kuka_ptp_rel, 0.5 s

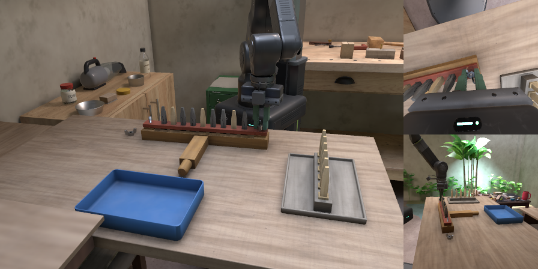R joints -46 27 113 0 40 30, 349 201 67, 0 0 -100, -28 96 0, 17. Torso joints 462. Base. Camera 1161 692 469, -68 -61 -41, -65 76 -4

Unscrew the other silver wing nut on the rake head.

PTP_REL {A1 0.60, A2 0.01, A3 -0.14, A4 0.29, A5 0.01, A6 -61.78}
GRIP(0.0)
